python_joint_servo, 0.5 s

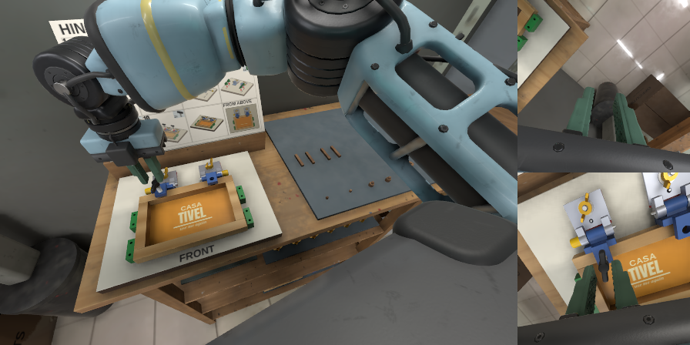R joints 142 -3 -112 69 -60 78 80, 537 52 112, 0 -1 -100, -27 -96 0, 20. L joints 145 63 -83 116 -66 111 -97, 401 308 244, 0 0 -100, -42 91 0, 25. Torso joints 372. Base. Head -26 48. Camera 197 -35 422, 60 -29 -74, -44 -90 0
right.servo_j([2.480, -0.047, -1.961, 1.207, -1.054, 1.365, 1.393])
right.gripper.move(0.020)
left.servo_j([2.526, 1.096, -1.447, 2.027, -1.144, 1.935, -1.685])
left.gripper.move(0.025)
torso.move(0.372)
base.move(0.000, 0.000, 0.000)
head.move(-0.455, 0.838)

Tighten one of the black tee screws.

right.servo_j([2.420, -0.028, -1.864, 1.202, -1.153, 1.431, 0.473])
left.servo_j([2.526, 1.097, -1.447, 2.027, -1.145, 1.934, -1.686])
head.move(-0.452, 0.838)
